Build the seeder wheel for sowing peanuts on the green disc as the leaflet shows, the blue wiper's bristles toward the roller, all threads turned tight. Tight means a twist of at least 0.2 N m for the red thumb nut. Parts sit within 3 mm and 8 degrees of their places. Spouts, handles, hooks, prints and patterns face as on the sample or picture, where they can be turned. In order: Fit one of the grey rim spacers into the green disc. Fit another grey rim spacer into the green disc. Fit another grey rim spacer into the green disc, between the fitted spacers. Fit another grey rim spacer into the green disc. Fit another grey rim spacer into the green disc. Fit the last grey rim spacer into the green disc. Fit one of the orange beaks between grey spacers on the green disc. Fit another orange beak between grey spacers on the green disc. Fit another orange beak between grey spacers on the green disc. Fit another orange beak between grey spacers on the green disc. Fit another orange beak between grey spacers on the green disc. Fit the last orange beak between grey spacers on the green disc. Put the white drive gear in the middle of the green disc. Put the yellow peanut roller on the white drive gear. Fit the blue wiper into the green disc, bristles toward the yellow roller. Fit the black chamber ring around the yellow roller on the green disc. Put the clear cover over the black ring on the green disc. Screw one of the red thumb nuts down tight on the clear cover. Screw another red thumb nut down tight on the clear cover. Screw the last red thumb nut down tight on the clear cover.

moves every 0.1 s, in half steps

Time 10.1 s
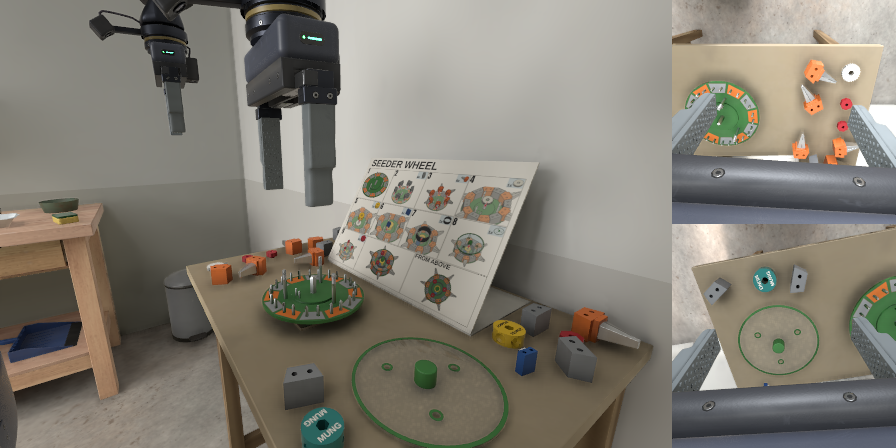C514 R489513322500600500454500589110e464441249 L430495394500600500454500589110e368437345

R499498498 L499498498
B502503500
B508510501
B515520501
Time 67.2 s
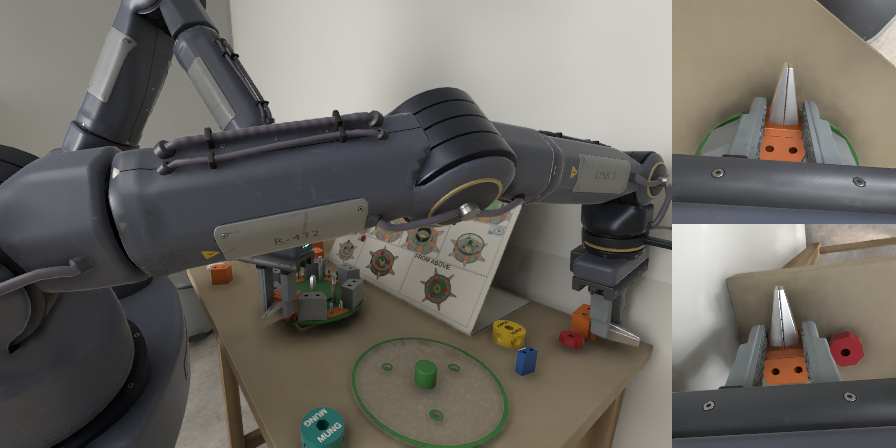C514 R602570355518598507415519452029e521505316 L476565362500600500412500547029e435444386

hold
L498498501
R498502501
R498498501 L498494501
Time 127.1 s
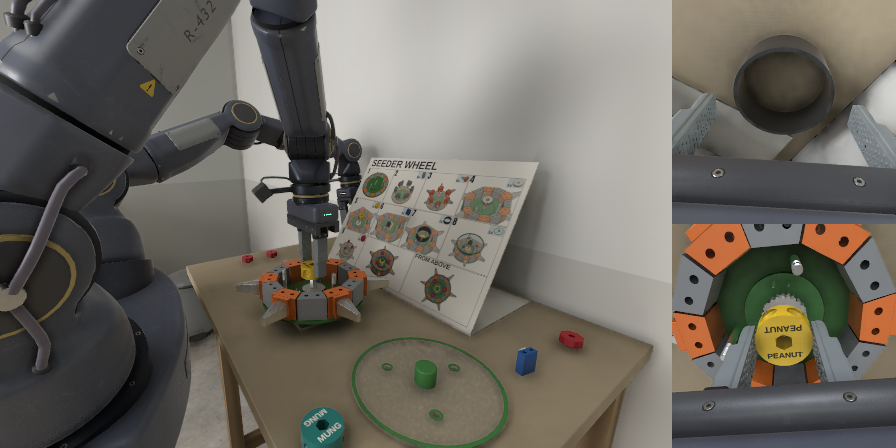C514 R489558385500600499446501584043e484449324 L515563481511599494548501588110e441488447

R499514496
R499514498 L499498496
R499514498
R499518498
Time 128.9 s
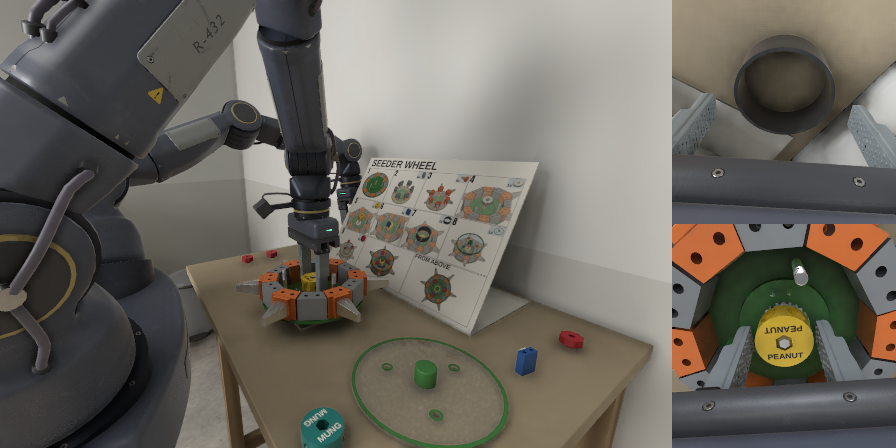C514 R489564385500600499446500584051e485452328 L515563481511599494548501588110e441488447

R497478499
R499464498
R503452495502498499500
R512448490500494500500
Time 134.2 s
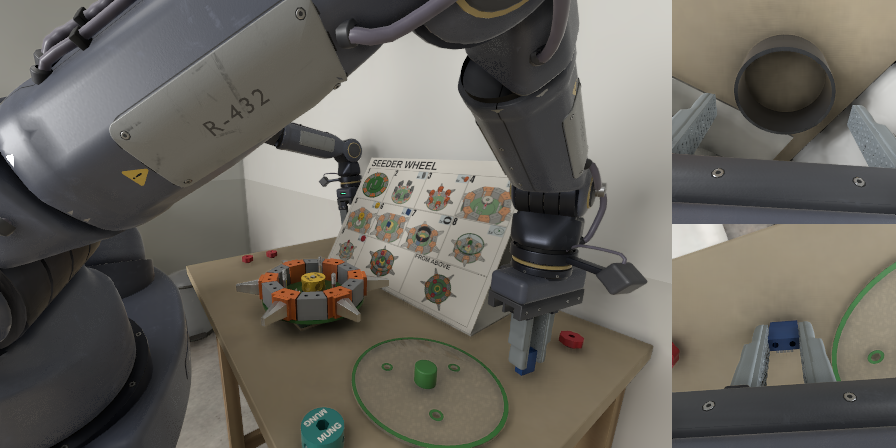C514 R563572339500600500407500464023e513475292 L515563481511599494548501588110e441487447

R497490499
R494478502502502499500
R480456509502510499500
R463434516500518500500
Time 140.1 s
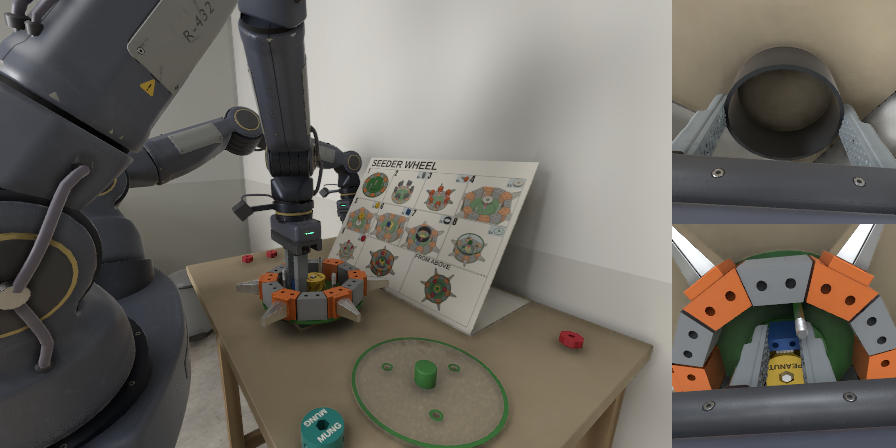C514 R481564380500600500446500584023e483449326 L515572481511599494548500588088e442491448

hold
hold
hold
hold
hold
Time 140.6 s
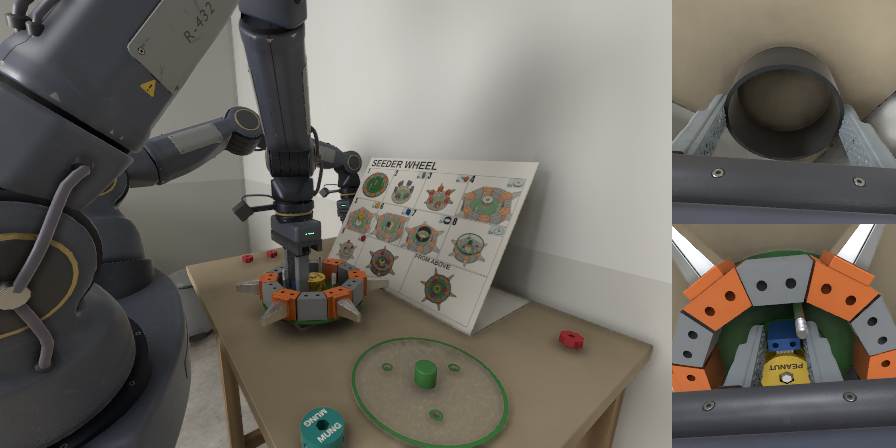C514 R481564380500600500446500584030e483449326 L515572481511599494547500588088e442491448

R499494498 L499496498
R499486498 L499492498
R499468498 L492482494
R501446496 L482470489
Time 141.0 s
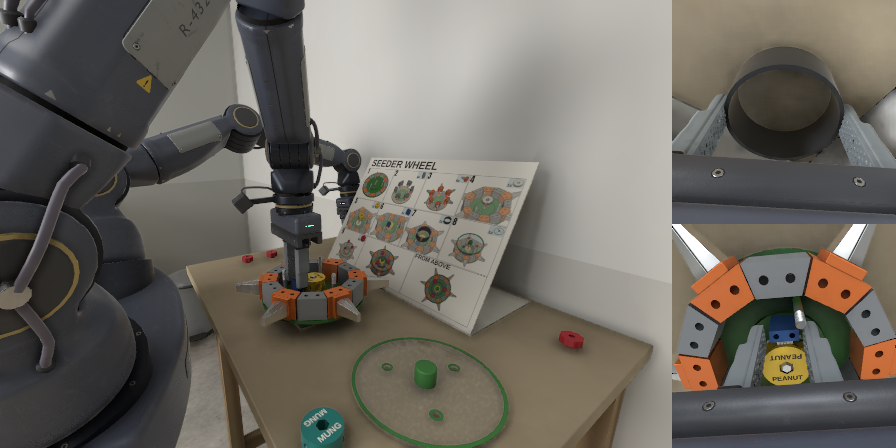C514 R482560380500600500446500584030e482448324 L514569480511599494548500588088e442490448

R508434487 L460458479500502500500e458448507
R523432474 L432448465500504500500e430420505
R541446457500502500500 L406442448500506500500e408400496
R562470438500504500500 L387442435500506500500e398396482
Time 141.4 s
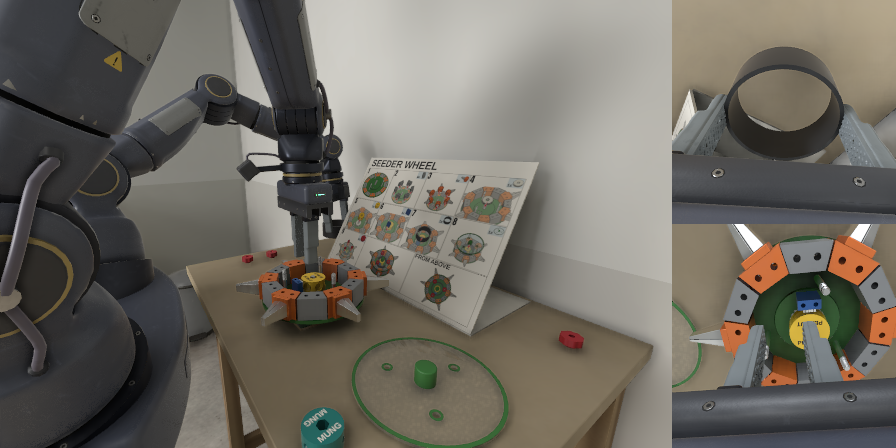C514 R488547374500600500447500585030e480443312 L498559472511599494550500586088e427473449

R577488425500504500517 L383444428500506500500
R583498419500504500500 L390446426499506503500
R588502415499506498500 L399452421499508503500
R586506416499506498500 L415466418498508501500
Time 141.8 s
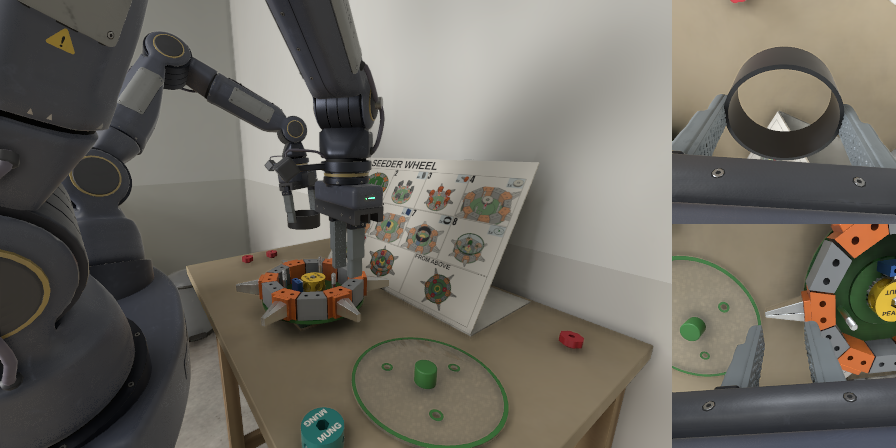C514 R506547356500600500450500587040e481442299 L476549457511599494555499584088e406454440

R588520415500506500500 L430478413498508501500
R586540416500504500500 L447488408498506501500
R577552425499504498500 L468496405499506503500
R562556438499504498500e541526489 L483498402500508500500
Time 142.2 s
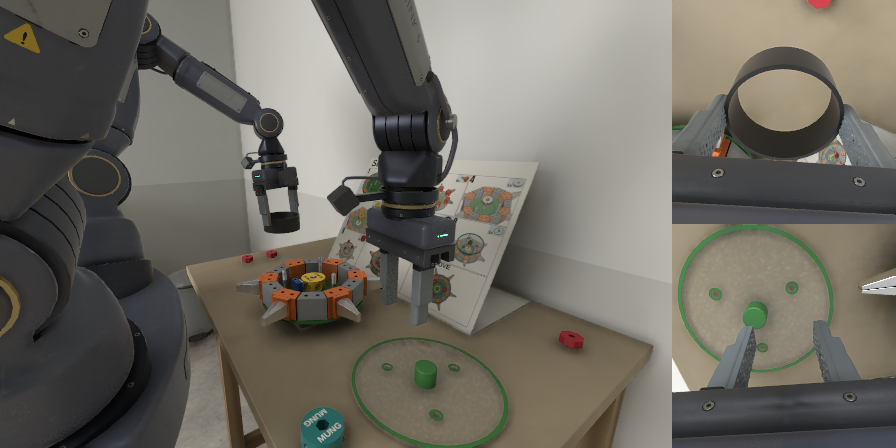C514 R523556339500600500453500588047e485445293 L465547438510599493558500581088e396445431

R543548457 L501498399500508500500
R524530476 L518498393498508501500
R510512491 L533498393498508501500
L546500389500506500500
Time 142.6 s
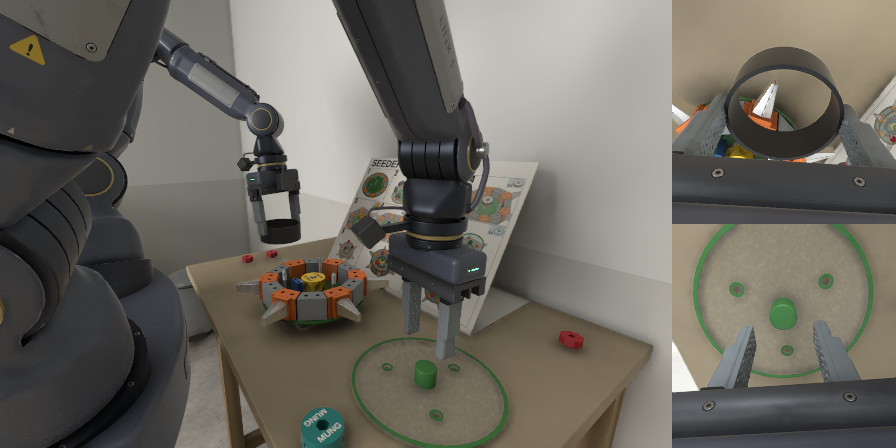C514 R527562335500600500454500589047e491449292 L470547415509599492563500578088e399443427

L561500384500506500500
L570498383499508498500
L568500392499506498500
L561502407499504498500
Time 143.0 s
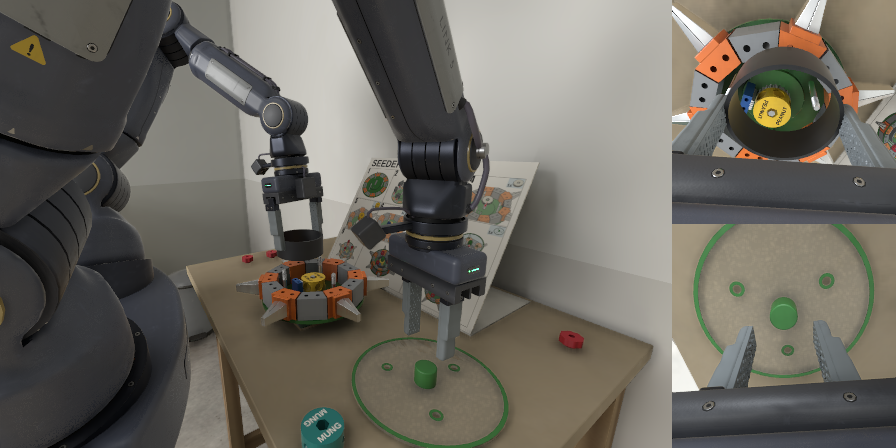C514 R527562335500600500454500589047e491449292 L484547391509599492566500575088e417445424

L544506435498504501500e561520489
L524506465e537516497
L508506487e516508499
L501502496e504502501
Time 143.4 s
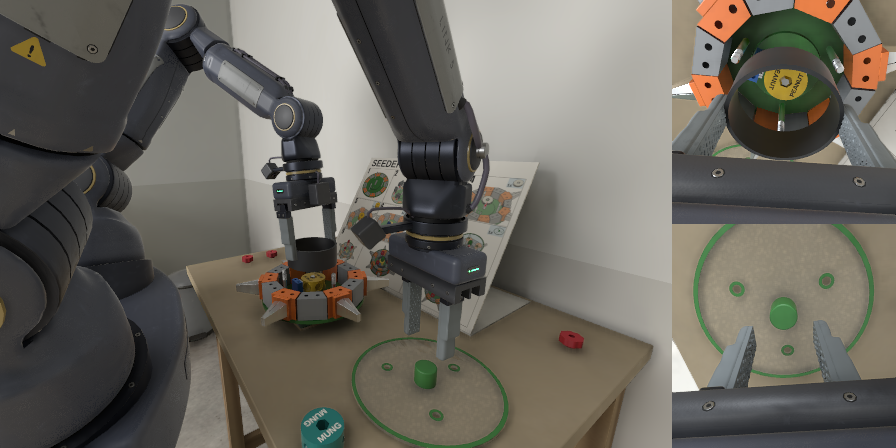C514 R527562335500600500454500589047e490449292 L489548384508599491567501574088e426448422

hold
hold
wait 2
R497500499 L497498503
hold
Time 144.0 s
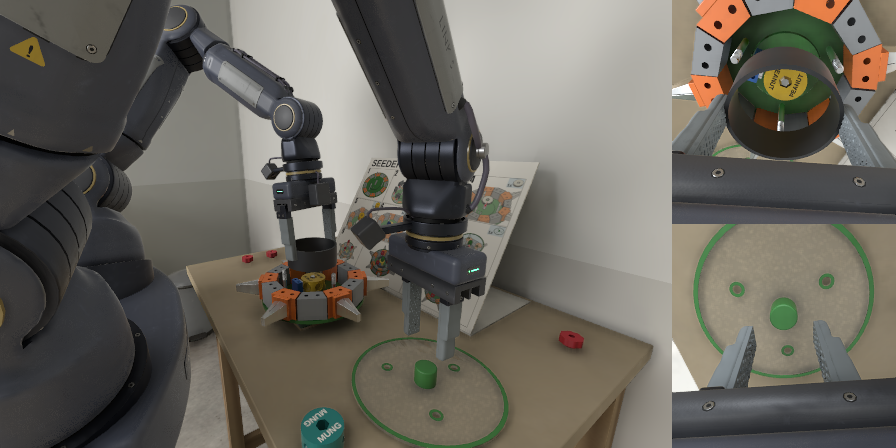C514 R527562335500600500454500589047e490449292 L489548384508599491567501574088e426448422

hold
hold
L497502499
L499508498
L499514498
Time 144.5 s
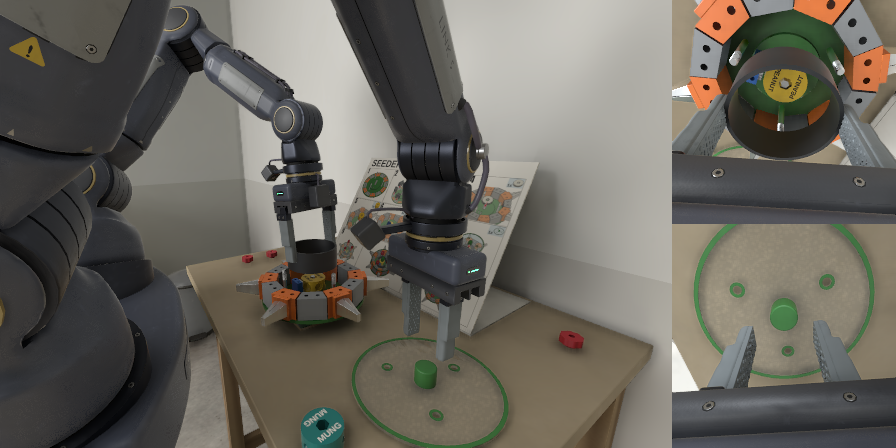C514 R527562335500600500454500589047e490449292 L489550384508599491567501574088e426449422

L498518501
R498500501 L496524501
R498506501 L498530501
R500516500 L497534499
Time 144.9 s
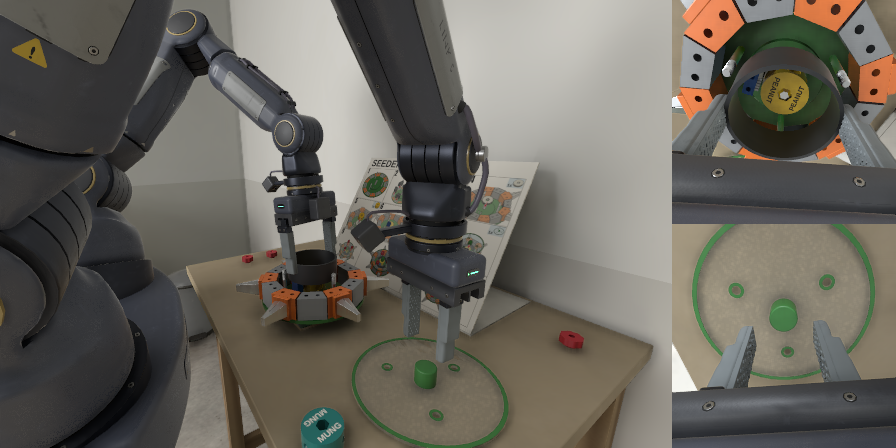C514 R527563335500600500454500589047e491449292 L489556384508599491567501574088e429450422

R499526498 L497536499
R499532498 L498534501
R497536499 L498530501
R497534499 L498522501
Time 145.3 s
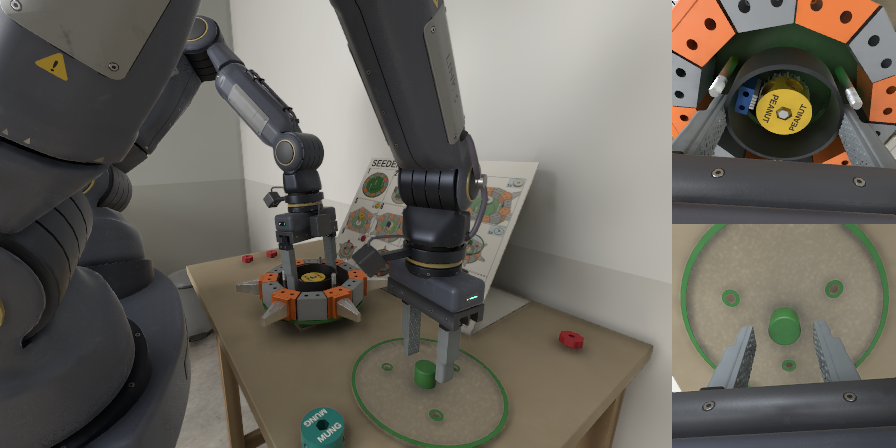C514 R528570335500600500454500589047e495452294 L489563385508599491567501574088e434453422

R498530501 L497514499
R498520501 L497508499
R498510501 L497504499
L498502501
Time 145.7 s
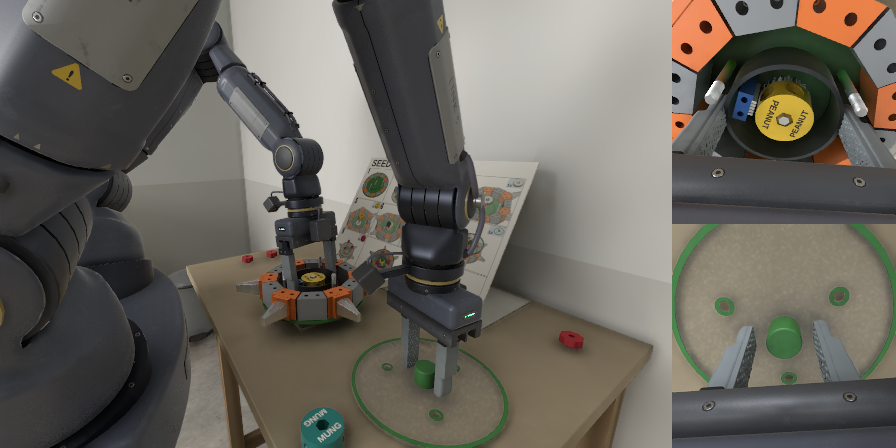C514 R527574335500600500454500589047e497454296 L489564384509599491567500574088e435454422

L498502501500500500500
R499498498500500500460
R499498498500500500460
R498498501500500500460
hold
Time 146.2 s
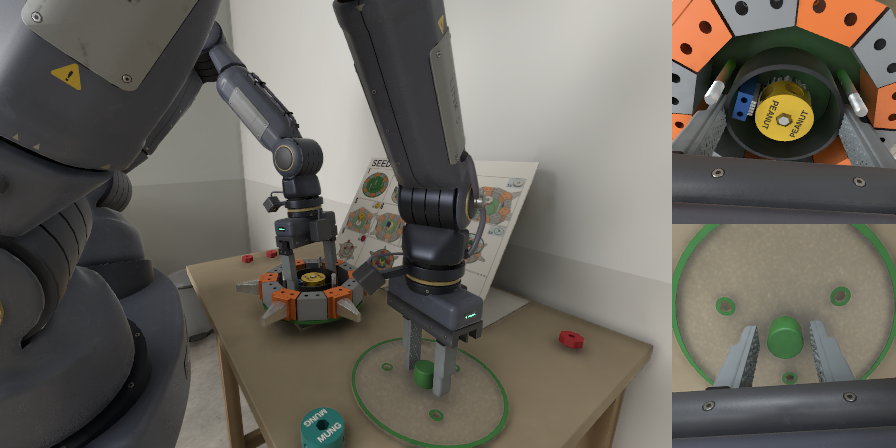C514 R528574334500600500454500589034e497454296 L489564384509599491567500574088e435454422

R498500501500500500466
hold
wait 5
L498502501500500500510
L498502501500500500509
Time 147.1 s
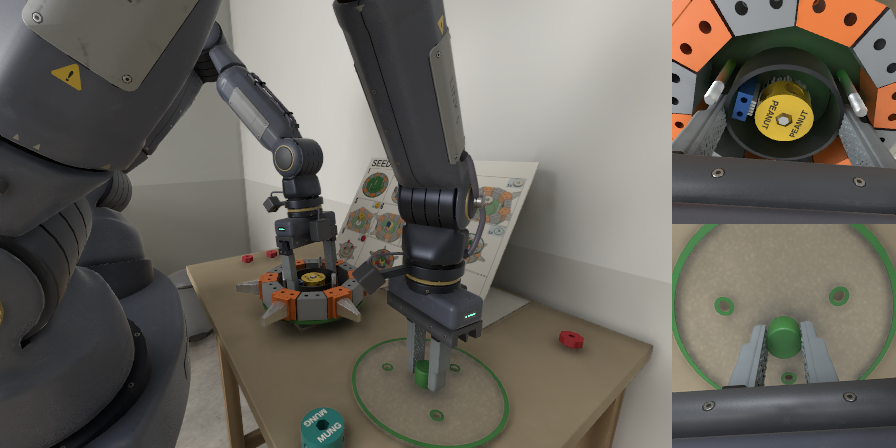C514 R528574335500600500454500589026e497454296 L489564384509599491567500574088e435454422

hold
hold
L497498499
L497494499
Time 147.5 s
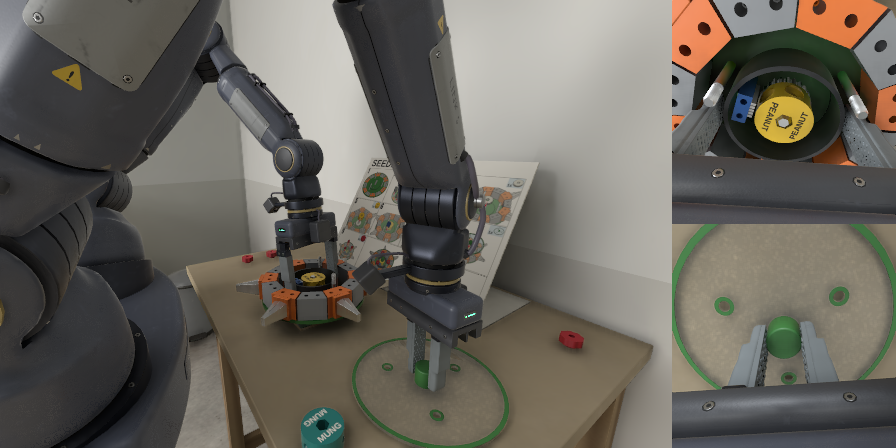C514 R528574335500600500454500589026e497454296 L489565384509599491567500574097e435454422

R497498499 L497490499
R497490499 L498478501
R498476501 L498466501
R498452501 L498454501
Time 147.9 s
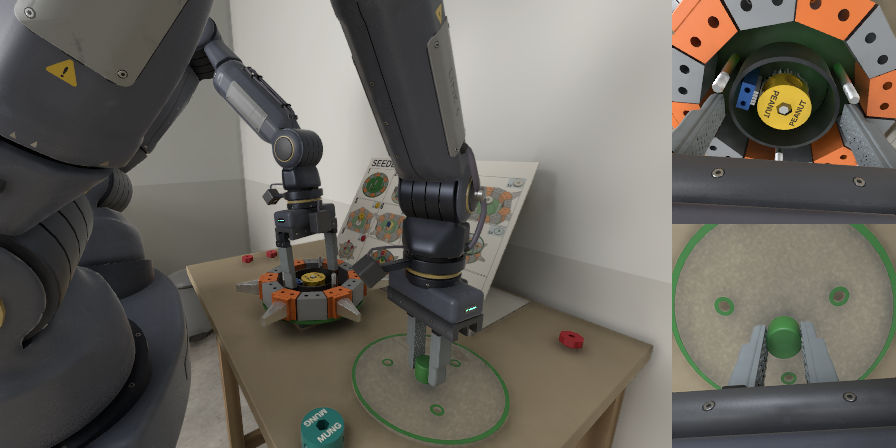C514 R528571334500600500454500589026e496453295 L489559384509599491567500574097e433452422

R497430503500498500500 L495450504500498500500
R488420510500494500500 L488458521500484500500
R480418523500488500500 L481468540500468500500
R462424546500478500500 L466482570501448502500
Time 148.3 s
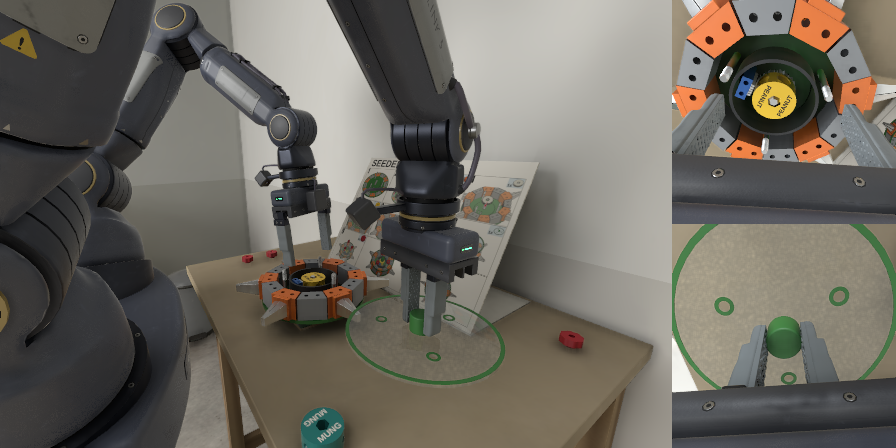C514 R525555338500600500448500585026e488447291 L486551390510599493554500584097e425448422

R444436566500468500500 L454492592501430502500
R430460583500458500500 L448498605501420504500
R421482595500452500500 L444498613502414506460
R422496596500450500500 L443502611501414508460
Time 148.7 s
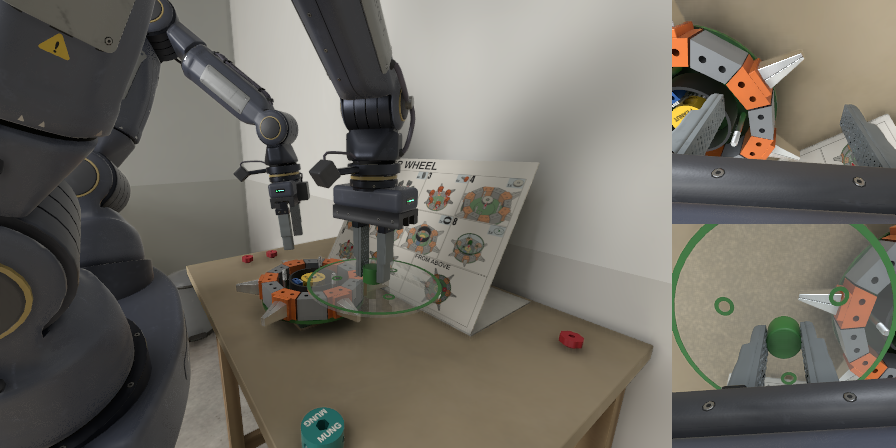C514 R510548357500600500424500565026e484444296 L476551414509600500498500600097e412443423

R420498597500450500500 L441506611499414511460
R419500595500452500500 L441516611497414509500
R420504593500454500500e515520567 L443526611496414508461
R431510581501458502500e514522565 L443536611498412507500
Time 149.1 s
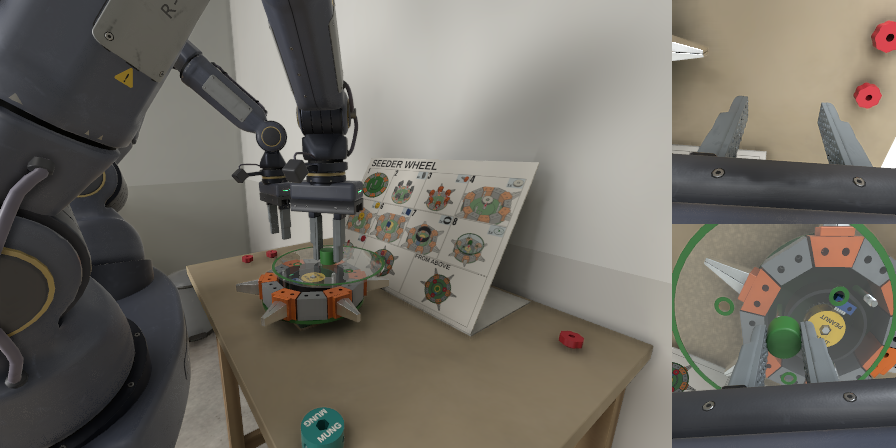C514 R494548377500600499406501535026e487447310 L464555438502600500438501578057e406443425

R449514563503468501500e509520556 L446540606497416505500
R468514538502480499500 L451536591499426503500
R482510516500490500500 L459530576501440502500e502518527
L475518548502462499500
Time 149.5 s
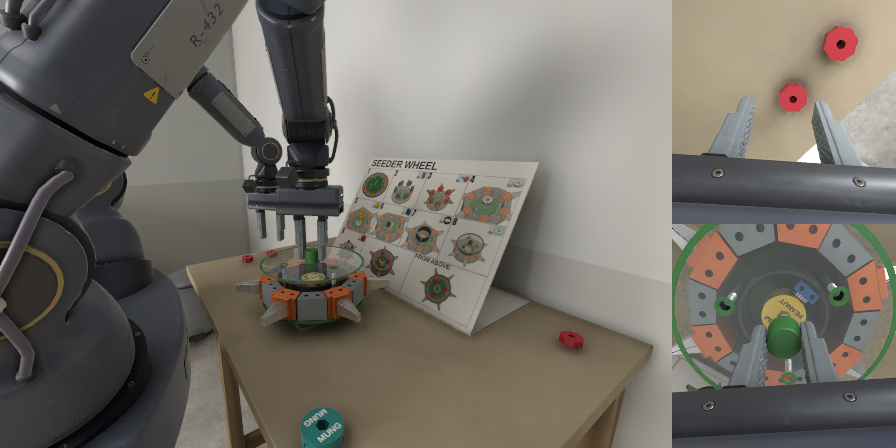C514 R488551385500600499402500522026e488450319 L455563457500600499408500538048e407447431

L488508523502480499500
R499498498502500499500 L496500506
R499498498
hold
L499498496500500500500
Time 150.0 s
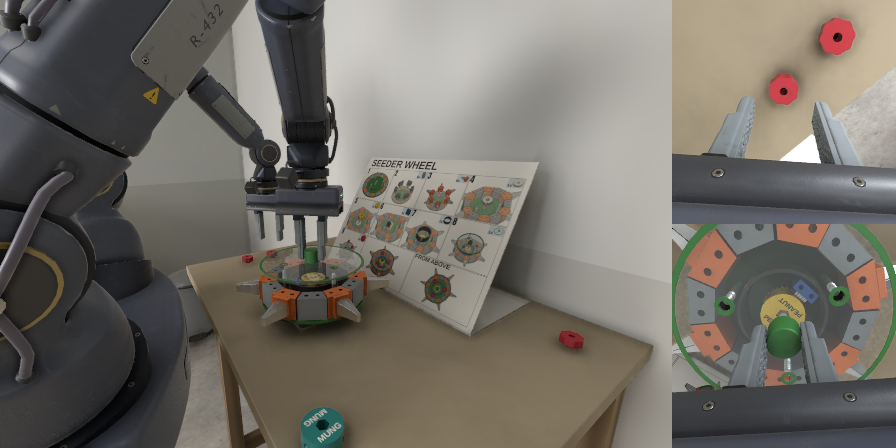C514 R488551385500600500402500522026e488450318 L454563459500600500406500533048e407447432

hold
L499498498
L501498497
R501500497
L501498496
hold
